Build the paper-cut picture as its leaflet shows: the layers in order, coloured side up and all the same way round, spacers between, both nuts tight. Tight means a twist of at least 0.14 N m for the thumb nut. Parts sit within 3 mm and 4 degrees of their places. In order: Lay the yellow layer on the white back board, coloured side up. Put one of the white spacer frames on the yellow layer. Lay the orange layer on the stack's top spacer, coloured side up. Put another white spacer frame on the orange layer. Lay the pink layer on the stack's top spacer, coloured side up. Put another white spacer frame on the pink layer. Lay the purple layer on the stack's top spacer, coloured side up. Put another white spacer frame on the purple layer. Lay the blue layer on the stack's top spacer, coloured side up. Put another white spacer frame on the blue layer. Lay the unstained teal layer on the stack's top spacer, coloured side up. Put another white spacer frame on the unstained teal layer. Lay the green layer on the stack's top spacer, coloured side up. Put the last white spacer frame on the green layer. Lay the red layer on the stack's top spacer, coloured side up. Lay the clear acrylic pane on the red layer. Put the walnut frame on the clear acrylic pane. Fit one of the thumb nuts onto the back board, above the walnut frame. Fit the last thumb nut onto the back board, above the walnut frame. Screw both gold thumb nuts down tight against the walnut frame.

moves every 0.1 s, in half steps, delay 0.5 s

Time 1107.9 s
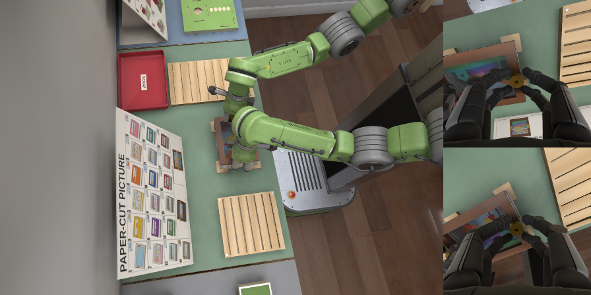C570 R523715358500600501509499600016t519484647i518516646m482516647r482484647e593652390 L527715320500600499511499401016t518516647i518484646m482484647r482516647e603660309

R502498500498448500500t500505500i500495500m500494500r500505500e496482499 L502498500500448500500t500495500i500505500m500506500r500495500e500504500
R502500502500484500500i500495500r500505500 L502498500500484500500t500501500i500505500m500505500r500495500
Rt500505498i500494498m500493497r500506498 Lt500497498i500504498m500505498r500496498
Rt499510495i500486494m500485493r500514494 Lt500492497i500510496m500510495r500490496
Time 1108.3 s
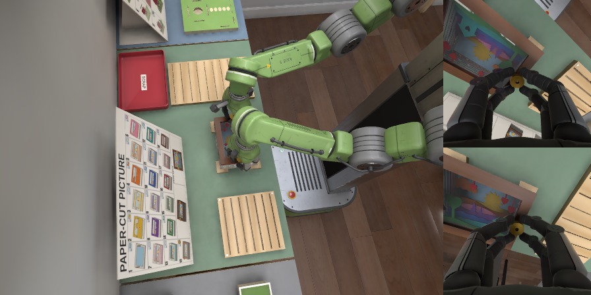C570 R523715358500600500433499574004t519491647i518511647m482510647r482489647e593650390 L527715320500600500581500441005t518510647i518489647m482489647r482511647e603661309

R502500500500518500500t499514493i500482491m500481490r500518491 L502500502500518500500m500510495r500490495
R502498500500560500500i500481490m500480489r500519490 L502498502500560500500i500509496
R504498499500596500500t500510495i500485493m500485492r500514493 L502498500500596500500t500493497i500510495m500510495r500490495
R502498500502610500500t500512494i500484492m500483491r500516492 L502498500500610500500t500492496i500512494m500512494r500488494
